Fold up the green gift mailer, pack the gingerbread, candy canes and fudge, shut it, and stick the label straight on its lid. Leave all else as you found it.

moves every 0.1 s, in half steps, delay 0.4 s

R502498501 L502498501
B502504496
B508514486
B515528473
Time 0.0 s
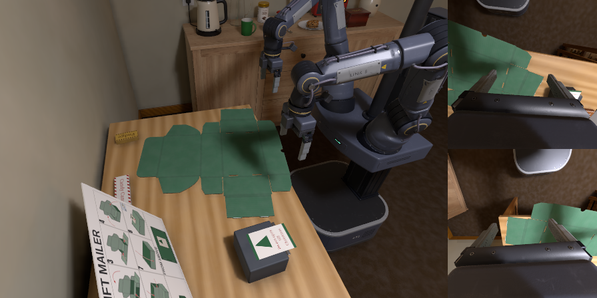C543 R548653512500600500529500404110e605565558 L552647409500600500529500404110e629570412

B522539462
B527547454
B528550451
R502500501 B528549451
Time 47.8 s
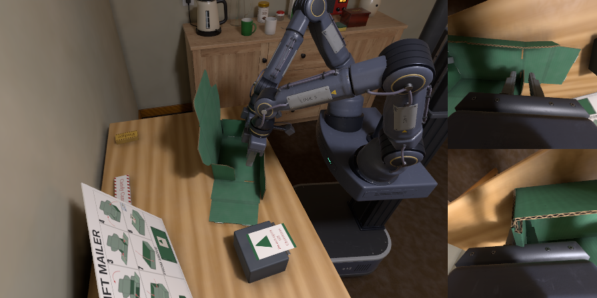C543 R520689473469595502488498401014e576577510 L520665411482598503487500401027e595570385

R496538507
hold
hold
hold
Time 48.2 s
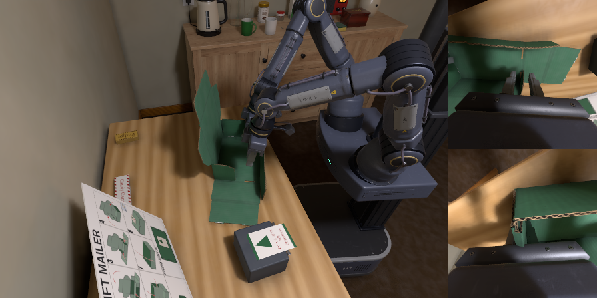C543 R521689473470595502488498401014e576577510 L520665411482598503487500401027e595570385

R496522507507502509508
R496506507
R496496507
R497488505506502510486
R498490503
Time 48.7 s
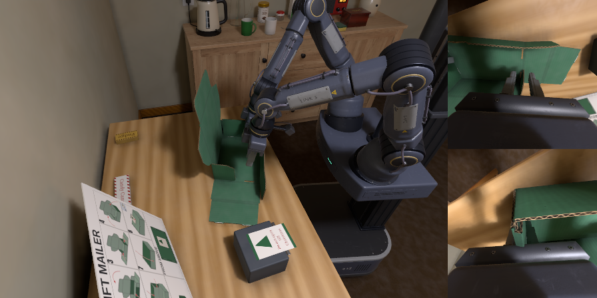C543 R521690473470595502488498401014e576577511 L520665411482598503487500401027e595570385

hold
hold
hold
hold
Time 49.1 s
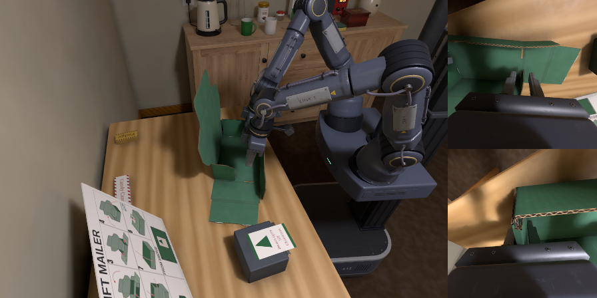C543 R520688473468595504487500401022e578576510 L520665410482598503487500401027e595571385

R502498501500500500500
hold
hold
hold
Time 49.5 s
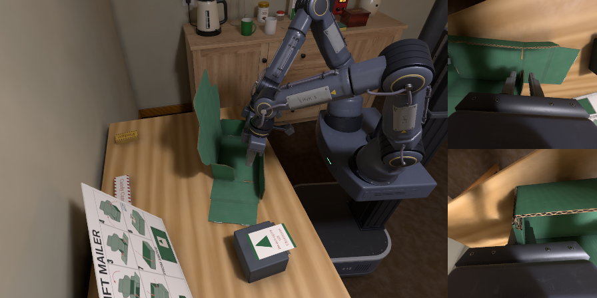C543 R520688474466594505487500401008e578575509 L520665411482598503487500401027e595570385

R500500500500500500504
hold
hold
R502500501
R502502501
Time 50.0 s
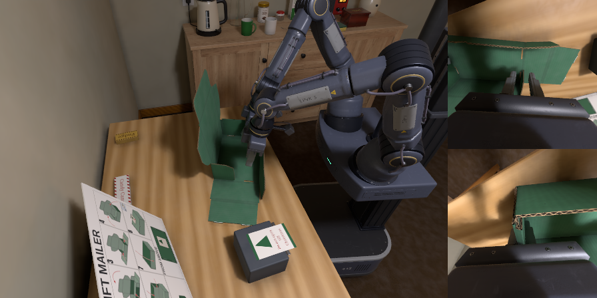C543 R520687474466594505487500401008e578575509 L520665411482598503487500401027e595570385

R502508501
R502516501
R502524501e485512494
R502532501e482514492
R502538501
R502542501500500500510
